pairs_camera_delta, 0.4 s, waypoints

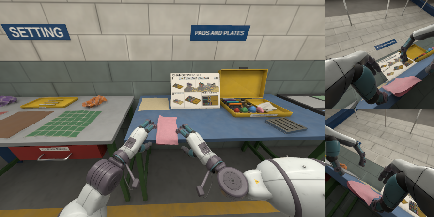R 97 158 555, -35 10 93, -25 -97 1, 68, tips 21 14 153, 30 102 154, 5 102 155. L -59 138 560, 38 10 92, -25 97 0, 72, tips 22 -12 153, 30 -104 155, 6 -104 154. Base. Camera 1300, 0 -88 -48

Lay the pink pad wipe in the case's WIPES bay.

R: position x=-21 y=+37 z=+13 rotation rx=+20.0 ry=-2.7 rz=+9.3 grip=-1 thumb thumb_x=+0 thumb_y=+0 thumb_z=+0 index index_x=+0 index_y=+0 index_z=+0 middle middle_x=+0 middle_y=+0 middle_z=+0 | L: position x=+30 y=+57 z=+3 rotation rx=+19.9 ry=+0.0 rz=-10.4 grip=-1 thumb thumb_x=+0 thumb_y=+0 thumb_z=+0 index index_x=+0 index_y=+0 index_z=+0 middle middle_x=+0 middle_y=+0 middle_z=+0 | base forward=+0 left=+0 turn_left=+0.0
